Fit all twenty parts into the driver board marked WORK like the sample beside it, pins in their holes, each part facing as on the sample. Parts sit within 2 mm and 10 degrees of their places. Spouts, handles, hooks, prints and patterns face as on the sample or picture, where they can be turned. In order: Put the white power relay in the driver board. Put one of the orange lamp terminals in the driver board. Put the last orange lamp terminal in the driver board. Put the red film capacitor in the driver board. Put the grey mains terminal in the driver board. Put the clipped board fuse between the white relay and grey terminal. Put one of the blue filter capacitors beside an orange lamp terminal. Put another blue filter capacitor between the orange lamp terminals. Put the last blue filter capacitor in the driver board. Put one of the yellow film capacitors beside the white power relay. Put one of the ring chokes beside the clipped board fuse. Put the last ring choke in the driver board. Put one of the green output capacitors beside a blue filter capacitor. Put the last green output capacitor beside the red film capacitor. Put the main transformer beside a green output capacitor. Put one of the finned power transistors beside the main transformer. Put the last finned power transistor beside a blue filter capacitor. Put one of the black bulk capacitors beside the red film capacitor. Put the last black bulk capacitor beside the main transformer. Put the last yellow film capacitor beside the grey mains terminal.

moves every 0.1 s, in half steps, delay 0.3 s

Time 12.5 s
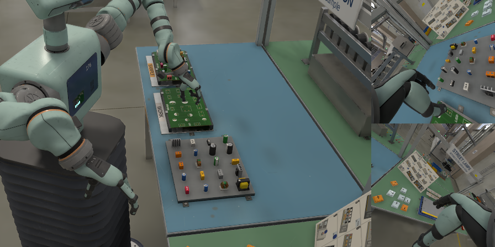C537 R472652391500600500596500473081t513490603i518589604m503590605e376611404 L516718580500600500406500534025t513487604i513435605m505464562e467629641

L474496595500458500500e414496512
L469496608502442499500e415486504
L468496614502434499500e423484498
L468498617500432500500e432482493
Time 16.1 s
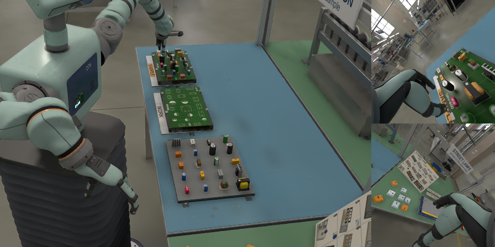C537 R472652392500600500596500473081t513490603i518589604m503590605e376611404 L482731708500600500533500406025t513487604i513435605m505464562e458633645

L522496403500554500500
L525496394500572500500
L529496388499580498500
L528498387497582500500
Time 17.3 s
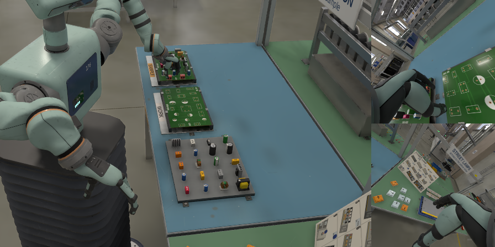C537 R472652391500600500596500473081t513490603i518589604m503590605e376611404 L498730648500600501417501445025t513487604i513435605m505464562e441624645

L527498392498582501500
L528498394498580501500
L523498410497568500500
L517498430497554500500
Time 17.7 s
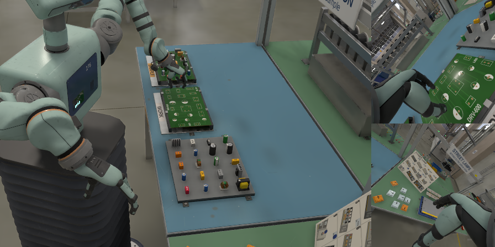C537 R472652391500600500596500473081t513490603i518589604m503590605e376611404 L504730624500600501400500504025t513487604i513435605m505464562e446625645

L514498439500548500500
L512498446500542500500
L512496459498530501500
Re500500500 L510494470500522500500e517514500
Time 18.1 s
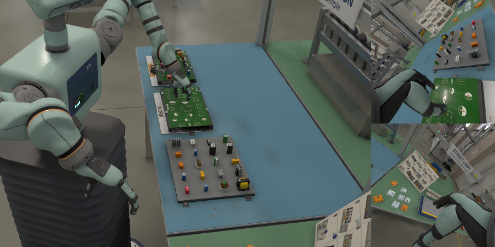C537 R472652391500600500596500473081t513490603i518589604m503590605e376611404 L509731604500600500415500553025t513487604i513435605m505464562e456628645

L510494473500520500500e512516499
L504496469500522500500e509518498
L507490470500522500500e508514501
L504498472500522500500
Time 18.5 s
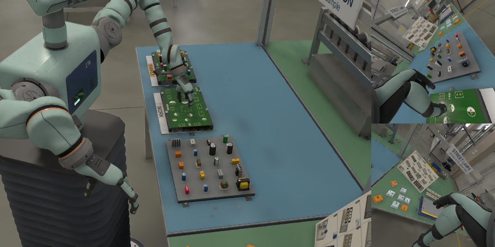C537 R472652391500600500596500473081t513490603i518589604m503590605e376610404 L511730595500600500429501570025t513487604i513435605m505464562e462631644

L504498475500522500500
L509496458499530498500
L520500423499550498500
L526510398500558500500
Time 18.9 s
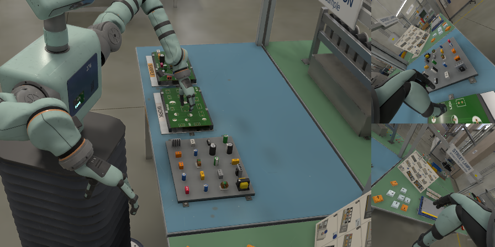C537 R472652391500600500596500473081t513490603i518589604m503590605e376612404 L513731589500600500442500582025t513487604i513435605m505464562e464635644

L525532401500542500500
L520550423500524500500
L508560461
L500556490
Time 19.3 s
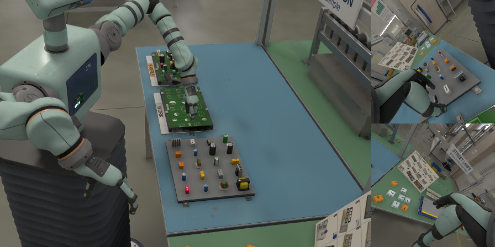C537 R471652392500600500596500473081t513490603i518589604m503590605e376612404 L517732573500600500472500596025t513487604i513435605m505464562e474648642

L496540501
L497522502
hold
hold
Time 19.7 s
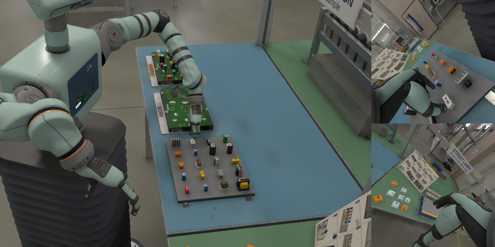C537 R472653391500600500596500473081t513490603i518589604m503590605e376612405 L520743563499600500483500599025t513487604i513435605m505464562e482663637

hold
hold
hold
hold
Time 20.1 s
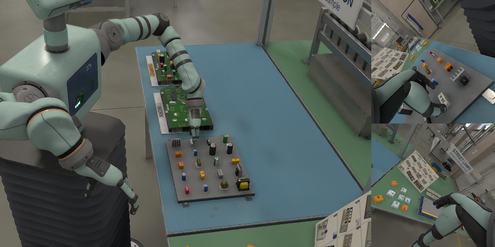C537 R472652391500600500596500473081t513490603i518589604m503590605e376612404 L520748563500600500483500598025t513487604i513435605m505464562e482665636

L497498502
L498498504
hold
hold
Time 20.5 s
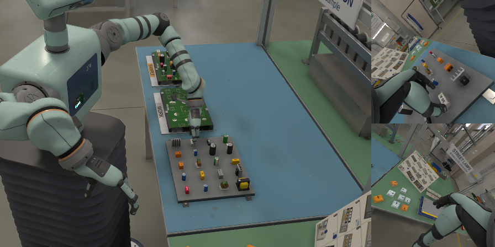C537 R472652391500600500596500473081t513490603i518589604m503590605e376612405 L520748563500600500482500598025t513487604i513435605m505464562e482665636

L498504501500502500500
L498512504
L500516503500502500500
L498516501
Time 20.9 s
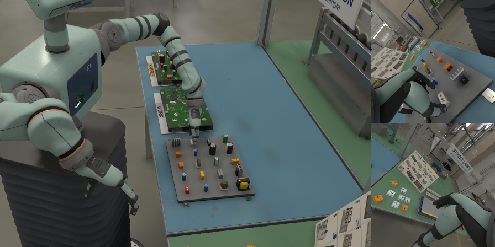C537 R472653391500600500596500473081t513490603i518589604m503590605e376612404 L520748563500600500483500598025t513487604i513435605m505464562e482665636

L497514500
L497508500t500496500i500502500
Lt500494500i500505500
L498498501
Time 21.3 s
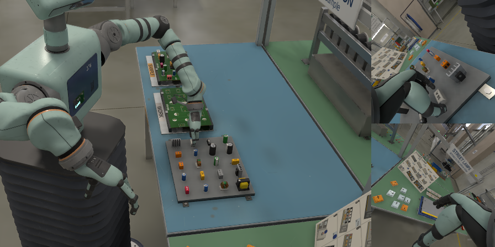C537 R472652391500600500596500473081t513490603i518589604m503590605e376612404 L520752564500600500484500599025t513487604i513435605m505464562e482668635

Lt500495500i500504500
Lt500496500i500504500
Lt500496500i500504500
Lt500496500i500504500
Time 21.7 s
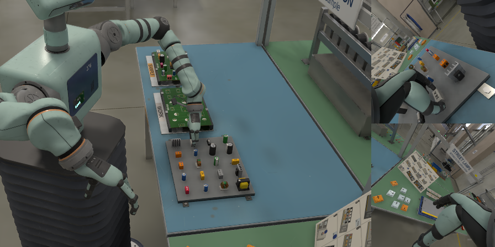C537 R472652391500600500596500473081t513490603i518589604m503590605e376612405 L520753564500600500484500599018t513482604i513439605m505464562e482669635

Lt500498499i500502499
L498494501t500495499i501505499m500500498
L498482501m500500497
L498468504t500494499i501506499
L491458522m500500497
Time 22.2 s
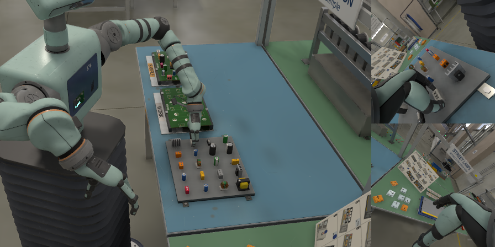C537 R472653391500600500596500473081t513490603i518589604m503590605e376612404 L520753564500600500484500599015t513480604i513441605m505464562e482669635

L484454542m500500497
L475464574
L467480600
L464492612t501494499m500500498
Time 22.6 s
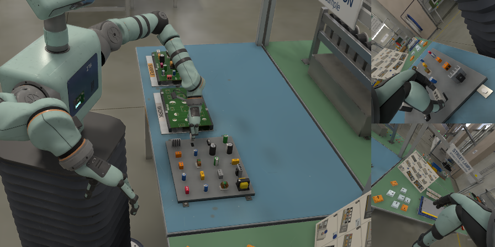C537 R472652391500600500596500473081t513490603i518589604m503590605e376612405 L519747566500600500484500599014t513479604i513441605m505463559e480664637

L464496615
L464498615
L466498611
L471498592e464476509
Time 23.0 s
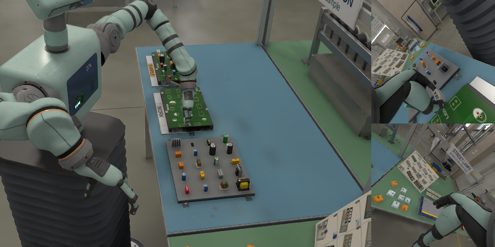C537 R472652391500600500596500473081t513490603i518589604m503590605e376612405 L512742588500600500484500599014t513479604i513441605m505463556e469652644

L475498574e460502513
L476500568e454512515
L473498578e451514514
L468498597e439522516
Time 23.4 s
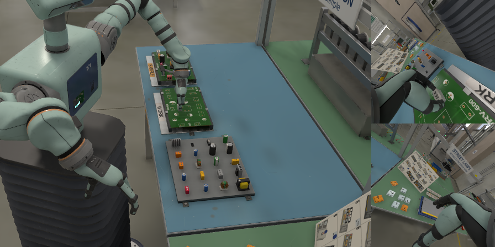C537 R472652391500600500596500473081t513490603i518589604m503590605e376612404 L505742610500600500484500599014t513479604i513441605m505463555e460644647

L465498609e438528514
L465500609e447532510
L468502594e458542507
L476506575e466546505
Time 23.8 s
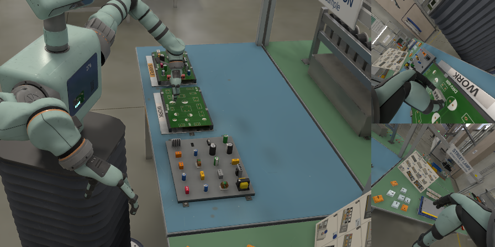C537 R472652391500600500596500473081t513490603i518589604m503590605e376612404 L499742629500600500484500599014t513479604i513441605m505463555e449647651

L484508555e480542500
L490510530e486532498
L494510512
hold
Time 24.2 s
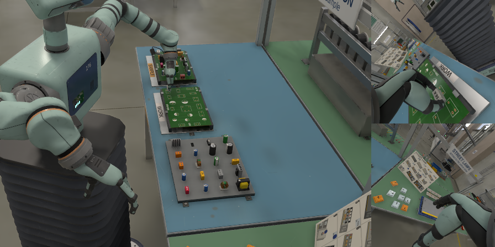C537 R471652392500600500596500473081t513490603i518589604m503590605e376612404 L494743647500600499484501599014t513479604i513441605m505463555e439656652

L500498500
hold
hold
hold
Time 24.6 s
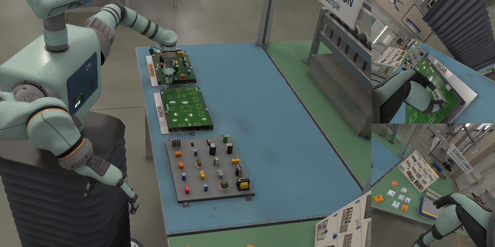C537 R472652392500600500596500473081t513490603i518589604m503590605e376611404 L492745652500600500484500599014t513479604i513441605m505463555e437661652

hold
L502498499
L503498498
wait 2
L499496498
hold
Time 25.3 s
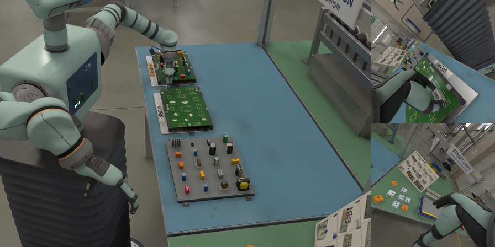C537 R472652392500600500596500473081t513490603i518589604m503590605e376611404 L493745652500600500484500599014t513479604i513441605m505463555e437661652

L498502501
L498508501500502500500e496522498
L500506500e496522498
L499504498e493514498
L500502497e493514498
Le493516498
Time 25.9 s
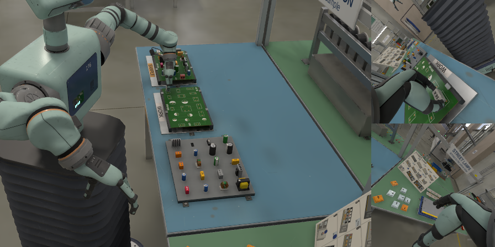C537 R472652392500600500596500473081t513490603i518589604m503590605e376612404 L492747652500600500485500599014t513479604i513441605m505463555e437663652

L502500499
L499502498
L497504500e496516498
Le489520496
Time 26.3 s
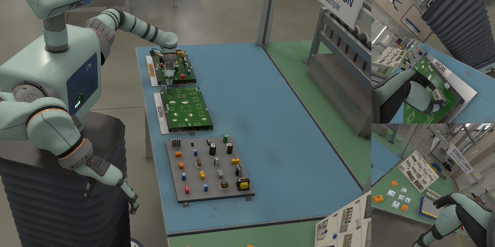C537 R472652392500600500596500473081t513490603i518589604m503590605e376612404 L493748652500600500485500599014t513479604i513441605m505463555e436666651

L500500500
hold
hold
hold
